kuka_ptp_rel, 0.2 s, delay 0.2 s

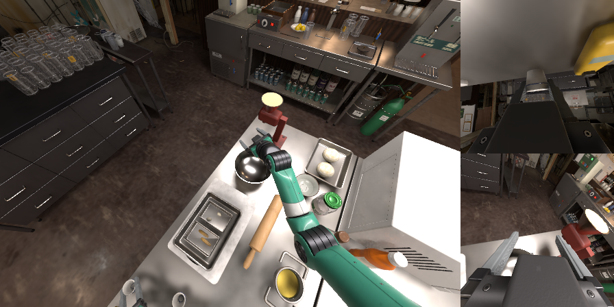R joints 10 30 76 1 -48 -24, 613 -304 252, 84 -14 -53, 6 -94 34, 80. L joints 35 -12 79 -134 20 -55, 335 358 30, 78 24 -58, -29 96 0, 43. Torso joints 398. Base. Camera 261 -31 820, 47 -23 -85, -45 -89 0

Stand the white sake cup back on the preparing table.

L: PTP_REL {A1 0.00, A2 -0.01, A3 -0.01, A4 0.05, A5 -0.01, A6 -0.05}
L: GRIP(64.2)
